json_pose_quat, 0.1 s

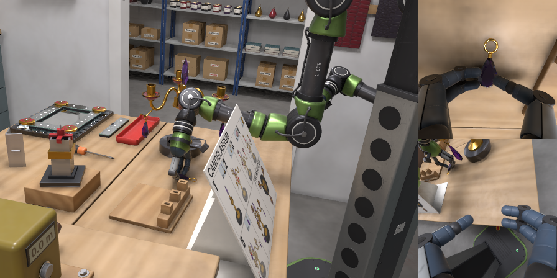R 265 50 138, 24 69 -68, 76 -57 -31, 44, tips 0 -31 129, 12 30 131, -12 30 131. L 268 522 5, 0 0 -100, -65 76 0, 19, tips 0 17 128, 12 -18 131, -12 -19 131. Base. Camera -645 1080 602, 74 -54 -39, -55 -83 9
{"right": {"position": [0.265, 0.050, 0.138], "rotation": [0.296, -0.844, -0.358, -0.268], "gripper": 0.044, "thumb": [0.000, -0.031, 0.129], "index": [0.012, 0.030, 0.131], "middle": [-0.012, 0.030, 0.131]}, "left": {"position": [0.268, 0.522, 0.005], "rotation": [0.000, 0.347, -0.938, 0.001], "gripper": 0.019, "thumb": [0.000, 0.017, 0.128], "index": [0.012, -0.018, 0.131], "middle": [-0.012, -0.019, 0.131]}, "base": [0.000, 0.000, 0.000]}

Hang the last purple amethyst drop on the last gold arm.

{"left": {"position": [0.268, 0.522, 0.009], "rotation": [0.000, 0.345, -0.939, -0.001], "gripper": 0.004, "thumb": [0.000, 0.011, 0.125], "index": [0.012, -0.013, 0.128], "middle": [-0.012, -0.013, 0.128]}}
